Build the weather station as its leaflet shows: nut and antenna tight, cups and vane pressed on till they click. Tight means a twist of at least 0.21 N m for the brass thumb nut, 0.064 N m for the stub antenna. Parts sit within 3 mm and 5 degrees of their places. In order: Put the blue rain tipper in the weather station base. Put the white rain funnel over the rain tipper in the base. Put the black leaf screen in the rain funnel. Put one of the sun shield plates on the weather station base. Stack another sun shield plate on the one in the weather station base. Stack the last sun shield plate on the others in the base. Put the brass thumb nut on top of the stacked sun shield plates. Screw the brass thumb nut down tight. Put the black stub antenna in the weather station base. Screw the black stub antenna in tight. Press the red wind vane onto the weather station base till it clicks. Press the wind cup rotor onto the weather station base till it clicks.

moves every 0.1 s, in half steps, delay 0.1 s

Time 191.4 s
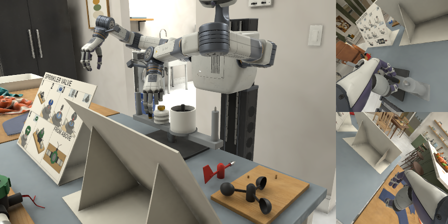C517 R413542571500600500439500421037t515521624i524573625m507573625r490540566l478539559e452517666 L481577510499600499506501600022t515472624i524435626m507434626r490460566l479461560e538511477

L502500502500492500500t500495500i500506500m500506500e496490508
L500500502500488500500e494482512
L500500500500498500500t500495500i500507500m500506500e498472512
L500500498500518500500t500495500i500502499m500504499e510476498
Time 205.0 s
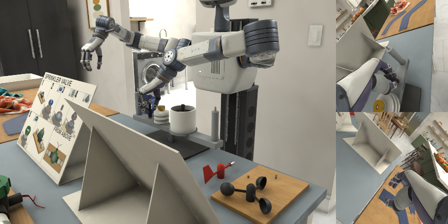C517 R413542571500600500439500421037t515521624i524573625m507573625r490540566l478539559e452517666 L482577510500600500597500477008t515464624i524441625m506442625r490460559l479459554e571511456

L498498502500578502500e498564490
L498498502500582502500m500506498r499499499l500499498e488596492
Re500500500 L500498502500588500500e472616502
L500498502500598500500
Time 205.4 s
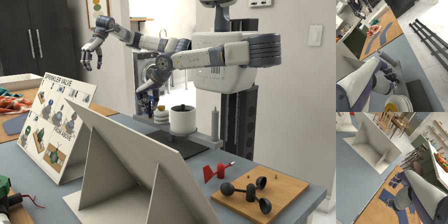C517 R413542571500600500439500421037t515521624i524573625m507573625r490540566l478539559e452517666 L481577510500600500573500431008t515465624i523442625m506442625r490459557l478458551e569527455

L500498502500602500500t500491497i499503499m500504498r500499500
L500498504500576500500t500497500i500501500m500501500r501500500
L500498504500540498500t499501500i500499500m500498500l500500501
L502500502500514498500t498503500i500497500m500495500r500501500
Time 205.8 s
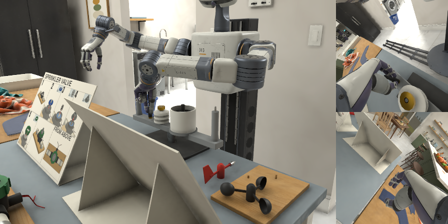C517 R413542571500600500439500421037t515521624i524573625m507573625r490540566l478539559e452517666 L481577510499600501526501403010t517467625i523441625m506443625r490458556l478458551e560534459

Lt498504499i500494500m500493500r499501501
Lt498504499m500494500r499501502l501502503
L500500500r500501506l501503504
Lr500500504l501502505
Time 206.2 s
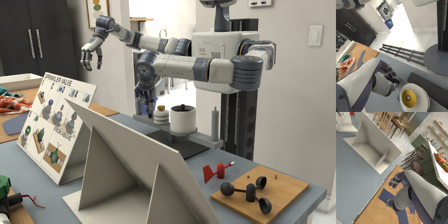C517 R413542571500600500439500421037t515521624i524573625m507573625r490540566l478539559e452517666 L481577510500600501522501403021t515471624i523436625m506435625r490459558l478460553e560535459

L500500500498472500500r500500503l500500503
L500500500498430500500r500500502l500500503
L502500498500402500500r500501503e562460472
L502498500500402500500r500500502
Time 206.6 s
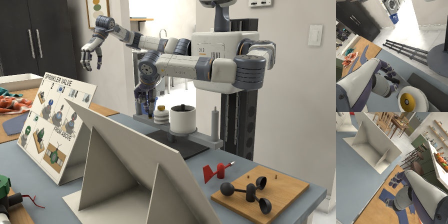C517 R413542571500600500439500421037t515521624i524573625m507573625r490540566l478539559e452517666 L481577510500600500549500413022t515472624i523435625m506435625r490460563l478461558e567531456

L502498500500408502500r500500502l501500501
L500500502500412502500
L500500502502414500500e512480496
L500500500502414500500r500500501e490500504
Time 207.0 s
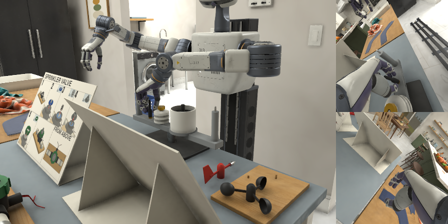C517 R413541571500600500439500421037t515521624i524573625m507573625r490540566l478539559e452517666 L481577510500600500590500456022t515472624i523435625m506435625r490460565l479461559e572523454

L500500500500406500500
L500500500500398500500
L498500502500390500500
L498500500500384500500e410488544
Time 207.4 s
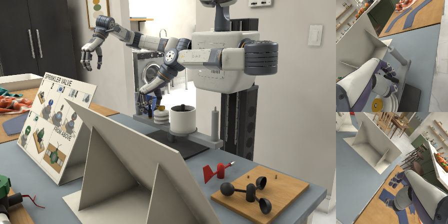C517 R413542571500600500439500421037t515521624i524573625m507573625r490540566l478539559e452516666 L482577510500600501598500518022t515472624i523435625m506435625r490460566l479461559e565524457

L498502502498376498500
L500500500498374498500e394484564
L500500502498374498500e398454576
L500500500498376496500e410416586
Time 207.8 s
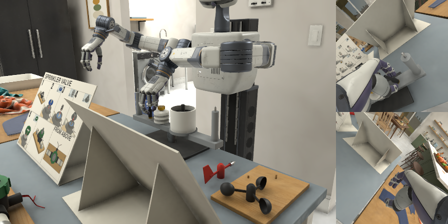C517 R413541571500600500439500421037t515521624i524573625m507573625r490540566l478539559e452517666 L481577510499600501556500583022t515472624i523435625m506435625r490460566l479461559e546520468

L500500500498396496500t500491500i500503500m500505500e430414582
L500496500498430498500e458444556
L502498500t500496500i500503500m500505500e482466530
L502500500500502498500t500499500i500503500m500505500e500474510
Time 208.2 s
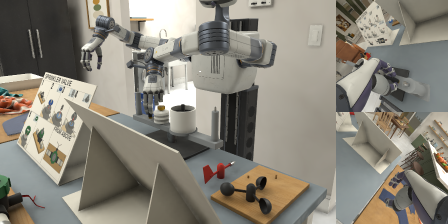C517 R413542571500600500439500421037t515521624i524573625m507573625r490540566l478539559e452517666 L481577510499600499499501600012t515466624i523438625m506439625r490460566l479461559e537508479

L502500498500530498500t500502500i500503501e514476494
L500500500500556498500i500503501m500501500
L500500500500574500500t500498499i500500499m500502499
L500500500500582500500t500492498i499502498m500504498r500499499l500500499e552504452
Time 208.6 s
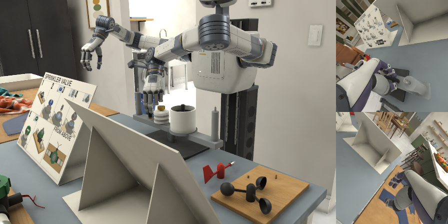C517 R413541571500600500439500421037t515521624i524573625m507573625r490540566l478539559e452517666 L481577510500600499522501598012t515467624i524440626m506442626r490460566l479461559e541505476

L500498500500566500500t501488497i499504498m500506498r500500497l500500497
L500498502500536500500t501488496i499505498m499506497
Lt499489496r500500497l501500497
Lr500500497
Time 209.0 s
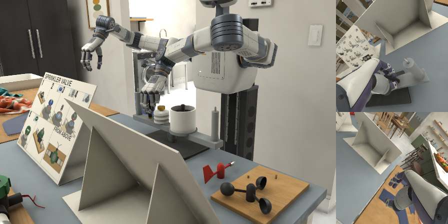C517 R413541571500600500439500421037t515521624i524573625m507573625r490540566l478539559e452517666 L482577510500600499556501583008t517465624i523440625m506444625r490460563l479461557e547505470

Lr500500497l501499498
Lt499492498i500504499m500503499l500500498
Lt500497500i500501500m500501500r500500501l500500501
Lt500501500i500499500m500499500
Lt500503500i500497500m500497500
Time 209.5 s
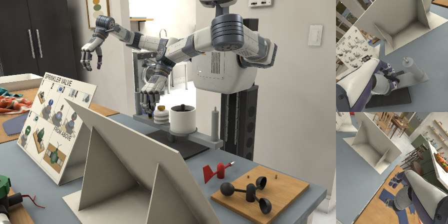C517 R413541571500600500439500421037t515521624i524573625m507573625r490540566l478539559e452517666 L482577510500600499556501583010t516465624i524439625m505443625r490460562l479461555e547505470

Lt500505500i500495500m500495500
Lt500504500m500496500
Li500499500
Lt500502500m500496500r500500502l500500502
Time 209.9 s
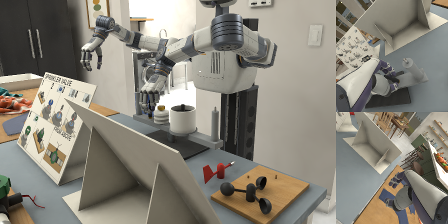C517 R413542571500600500439500421037t515521624i524573625m507573625r490540566l478539559e452517666 L481577510500600499556501583019t516470624i524435625m505438625r490460562l479461556e547505470

Lt499502500i500500501m501496500
Li500499500r500500502
Li500499500r500500502l500500502
Li500499500
Lt500501500
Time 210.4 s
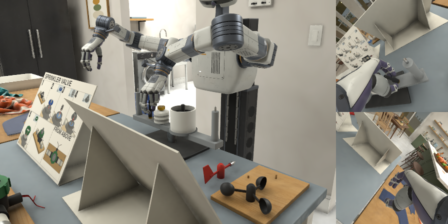C517 R413542571500600500439500421037t515521624i524573625m507573625r490540566l478539559e452517666 L481577510500600499556501583024t515472624i524434625m506434625r490460565l479461559e547505470

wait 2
Lt500496500i500505500m500505500r500500501
L500500498
Li500505500m500505500
Lt500497500i500505500m500505500
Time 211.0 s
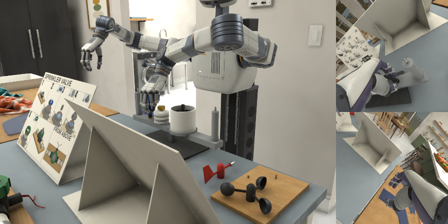C517 R413542571500600500439500421037t515521624i524573625m507573625r490540566l478539559e452517666 L481577510500600499556501583015t515469624i524439625m506439625r490460566l479461559e547505470

Lt500497500i500505500m500505500
Lt500497501i500506500m500505500
Lt499499500i500500499m500500499
Lt500492498i499505498m500504498r500499499
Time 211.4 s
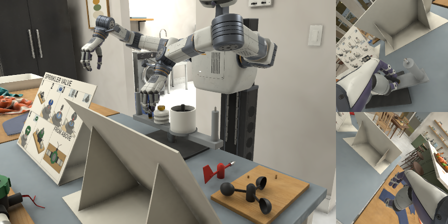C517 R413542571500600500439500421037t515521624i524573625m507573625r490540566l478539559e452517666 L481577510500600499556501583010t515467625i524442626m506442626r490460566l479461559e548505470

Lt501483493i498509496m499508495r500500497l500500497
Lt503478490i497513495m499512494
L500500500500504500500t503479491r500500497l501500497
L500500500500508500500i497513495m500511495r500500497l501499498
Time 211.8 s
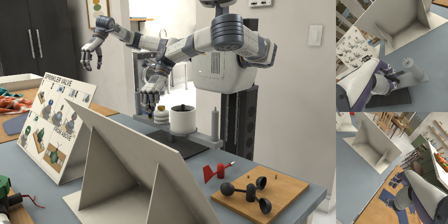C517 R413542571500600500439500421037t515521624i524573625m507573625r490540566l478539559e452517666 L481577510500600499556501583007t515465623i524442625m506443624r490460563l479461556e548505470

L502500500502520500500r500500497l501499498
L500500500502534500500t502479492r500500497l500500498
L500500500502546500500r500500497l500500498
L500500502500550502500e540496476
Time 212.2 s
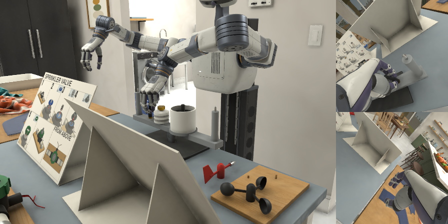C517 R413541571500600500439500421037t515521624i524573625m507573625r490540566l478539559e452517666 L482577510500600500571500570007t517465624i524442625m506444624r491460559l479460554e552506467

L500500502500550502500m499509496r499499498l500499498
L500498502500552500500
L500498502500542500500
Lt497479492i497514495r500499499l500499499
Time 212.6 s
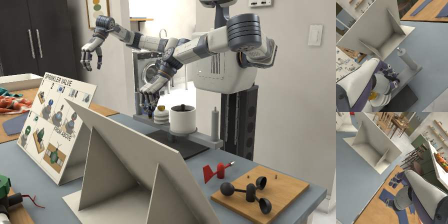C517 R413542571500600500439500421037t515521624i524573625m507573625r490540566l478539559e452517666 L482577510500600500590500544006t519464624i524442626m505446624r490459558l479459552e560506462

hold
hold
L498500502500522500500t495480492i498516494r500499499
L498500502500542500500
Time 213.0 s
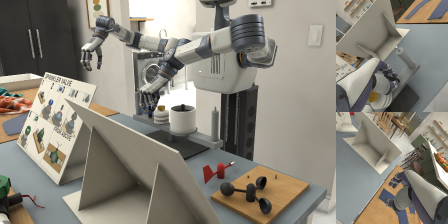C517 R413542571500600500439500421037t515521624i524573625m507573625r490540566l478539559e452517666 L482577510500600499592501538006t519464624i523441626m505446624r490458557l478458551e561507461

L500500502502556500500
L500500502502554500500e536502484
L500498502502536500500
L500498504500516500500t493480491m501506497r500499500
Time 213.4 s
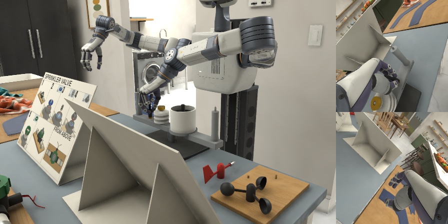C517 R413541571500600500439500421037t515521624i524573625m507573625r490540566l478539559e452517666 L482577509500600500600500506005t519464624i524442626m505447624r490458556l478458551e568507458

hold
hold
L500498504500518500500t492480491m501505497
L500498504502536500500
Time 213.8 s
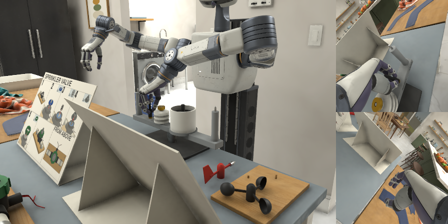C517 R413542571500600500439500421037t515521624i524573625m507573625r490540566l478539559e452517666 L482577509500600499600500502005t520463623i525442626m505446624r490457556l478458551e568507458

L500498504502546500500t490481492
L500498506502544500500
L500498506500530500500
Lt487481492m500502499
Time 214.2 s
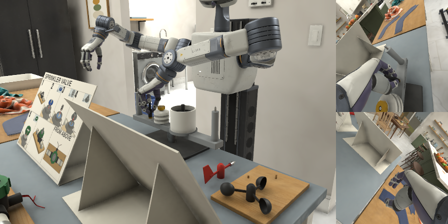C517 R413542571500600500439500421037t515521624i524573625m507573625r490540566l478539559e452517666 L481577509500600500597500476003t522463623i524441626m506448623r490457556l478458551e571509457

hold
L500498506502502500500
hold
hold
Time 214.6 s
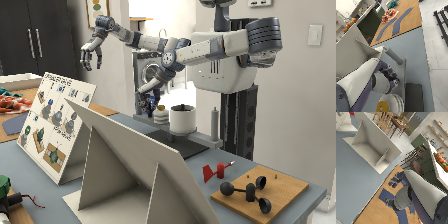C517 R413542571500600500439500421037t515521624i524573625m507573625r490540566l478539559e452517666 L482577509499600500597501474003t522463623i525441626m505449624r490457556l478458551e571509457

hold
L500500502500500500500
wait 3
Lt493489496i498510497m500501500
Lt498498500i500502500m500501500
Lt500502500i500498500m500498500
Lt499504500i500496500m500496500
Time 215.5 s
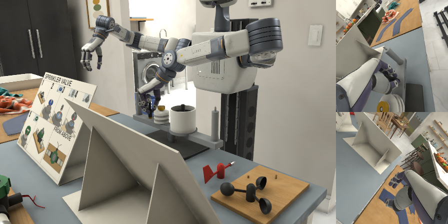C517 R413542571500600500439500421037t515521624i524573625m507573625r490540566l478539559e452517666 L481577509499600500596501474005t523464624i525440627m505448624r490457556l478458551e571509457

Lt497508500i499492499m500488500r500501501l500501501
Lt494510500i499492499m501485501r500502504l500500503
Lt495505500i499496499m501485501r500501503l500501504
Lt496501501m501495501r500501507l501503504
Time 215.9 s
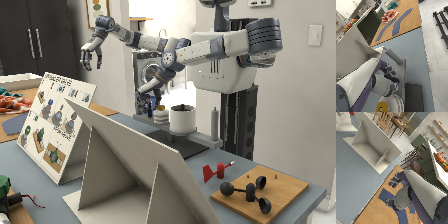C517 R413542571500600500439500421037t515521624i524573625m507573625r490540566l478539559e452517666 L481577510499600500596501474026t518473624i524432625m505433624r490459559l478459554e571509457

L500500498i500501500m501500501l501502504
Li500501500l501501504
Lt499500500r500500502
Lm500501500
Ll500500501
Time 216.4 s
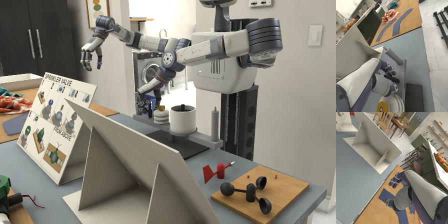C517 R413542571500600500439500421037t515521624i524573625m507573625r490540566l478539559e452517666 L481577509499600500597501474024t515473625i524433625m506434625r490460566l479461559e571509457

Lt500501500m500499500
L500498502m500499500
L500492504
L500472504
L500448502
L500428500500498500500
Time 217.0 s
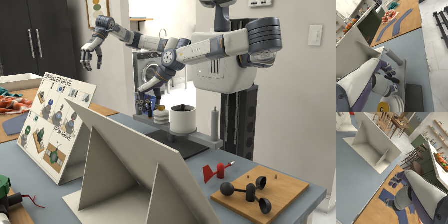C517 R413542571500600500439500421037t515521624i524573625m507573625r490540566l478539559e452517666 L481574510499600500597501474026t515473625i524433625m506433625r490460566l479461560e572507457

L502416498500494500500e514456510
L506422490500482498500e520452510
L512434482500470500500e526452510
L522454468500462500500
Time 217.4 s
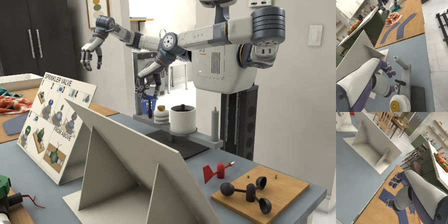C517 R413542571500600500439500421037t515521624i524573625m507573625r490540566l478539559e452517666 L482559509500600500598500481026t515473625i524433625m506433625r490460566l479461560e576499459

L528466458500458500500t500503500i500497500m500497500
L532478448500456498500t500506500i500494500m500494500
L534486448500456498500i500494500
L536494446500456500500
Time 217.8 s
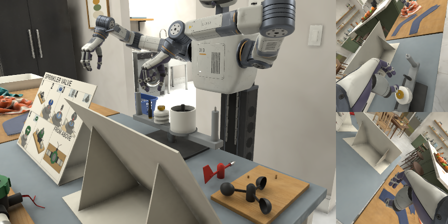C517 R413541571500600500439500421037t515521624i524573625m507573625r490540566l478539559e452517666 L488553501499600500600500509034t515477625i524429625m506428625r490460566l479461560e583494459

L536498446500458500500e540488500
L536500446500458500500
L534500444498458498500
L536504446498456498500
